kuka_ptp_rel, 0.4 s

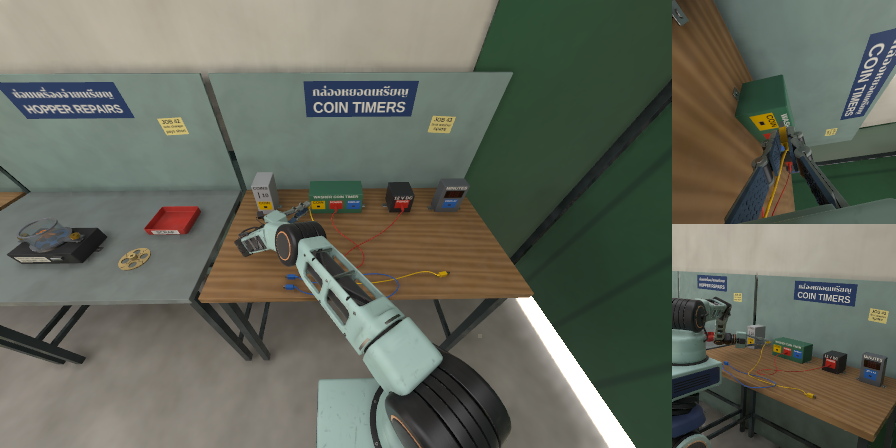R joints -32 87 22 49 -114 91 38, 717 244 99, 76 -65 -7, 9 0 100, 13. Torso joints 415. Base. Camera 2 133 705, 71 -1 -70, -2 -100 0

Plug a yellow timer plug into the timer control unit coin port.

PTP_REL {A1 0.66, A2 2.10, A3 -0.98, A4 -1.26, A5 -0.35, A6 -1.35, A7 1.10}
GRIP(0.0)
